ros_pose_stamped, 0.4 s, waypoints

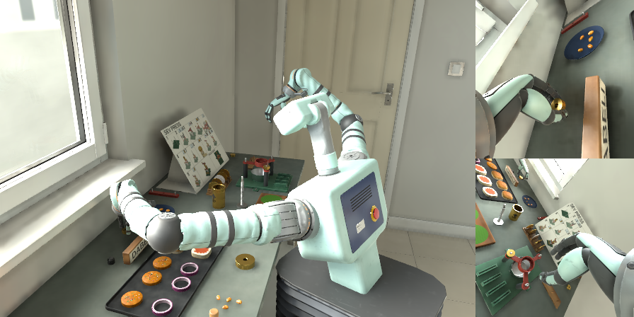R 547 -342 1090, -1 0 -100, 70 71 -1, 40, tips 13 13 105, 18 65 105, 3 66 105. L 621 387 852, 0 0 -100, -93 36 0, 21, tips 13 -21 104, 18 -55 105, 3 -55 105. Base. Camera -367 996 1531, 60 -71 -36, -76 -65 1
right_pose: {position: {x: 0.5470, y: -0.3423, z: 1.0896}, orientation: {x: -0.381, y: -0.925, z: 0.002, w: 0.003}}
right_gripper: {position: 0.0398}
right_thumb: {thumb_x: 0.0131, thumb_y: 0.0131, thumb_z: 0.1047}
right_index: {index_x: 0.0179, index_y: 0.0655, index_z: 0.1055}
right_middle: {middle_x: 0.0029, middle_y: 0.0656, middle_z: 0.1052}
left_pose: {position: {x: 0.6208, y: 0.3868, z: 0.8516}, orientation: {x: -0.566, y: 0.824, z: -0.001, w: 0.000}}
left_gripper: {position: 0.0209}
left_thumb: {thumb_x: 0.0132, thumb_y: -0.0214, thumb_z: 0.1042}
left_index: {index_x: 0.0177, index_y: -0.0546, index_z: 0.1053}
left_middle: {middle_x: 0.0031, middle_y: -0.0552, middle_z: 0.1052}
base: {forward: 0.0000, left: 0.0000, turn_left: 0.000}

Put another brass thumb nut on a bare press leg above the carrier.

right_pose: {position: {x: 0.5472, y: -0.3425, z: 1.0894}, orientation: {x: -0.381, y: -0.925, z: 0.002, w: 0.003}}
right_gripper: {position: 0.0401}
right_thumb: {thumb_x: 0.0130, thumb_y: 0.0133, thumb_z: 0.1047}
right_index: {index_x: 0.0178, index_y: 0.0652, index_z: 0.1054}
right_middle: {middle_x: 0.0029, middle_y: 0.0657, middle_z: 0.1051}
left_pose: {position: {x: 0.5634, y: 0.2373, z: 0.8883}, orientation: {x: -0.524, y: 0.851, z: -0.003, w: 0.001}}
left_gripper: {position: 0.0059}
left_thumb: {thumb_x: 0.0142, thumb_y: -0.0327, thumb_z: 0.1016}
left_index: {index_x: 0.0178, index_y: -0.0473, index_z: 0.1035}
left_middle: {middle_x: 0.0035, middle_y: -0.0524, middle_z: 0.1041}
